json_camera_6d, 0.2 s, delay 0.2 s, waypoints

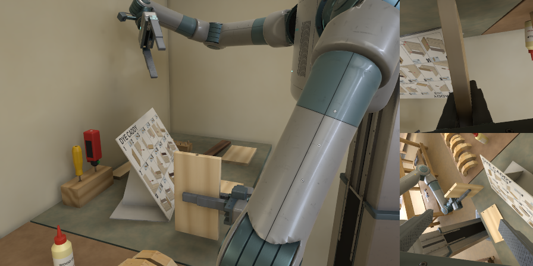R -143 -241 1011, 29 87 -40, -30 48 82, 128. L -30 169 821, -94 -11 34, -35 28 -89, 15. Base. Camera 538, 0 -95 -30
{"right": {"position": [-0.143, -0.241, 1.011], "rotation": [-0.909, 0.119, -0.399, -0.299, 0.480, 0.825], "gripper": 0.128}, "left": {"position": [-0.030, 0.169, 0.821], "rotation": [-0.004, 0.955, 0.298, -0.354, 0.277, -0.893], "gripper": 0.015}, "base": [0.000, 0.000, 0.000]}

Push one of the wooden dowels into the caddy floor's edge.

{"right": {"position": [-0.144, -0.240, 1.011], "rotation": [-0.911, 0.126, -0.392, -0.293, 0.471, 0.832], "gripper": 0.128}, "left": {"position": [-0.030, 0.178, 0.823], "rotation": [-0.003, 0.955, 0.297, -0.346, 0.277, -0.896], "gripper": 0.000}, "base": [0.000, 0.000, 0.001]}
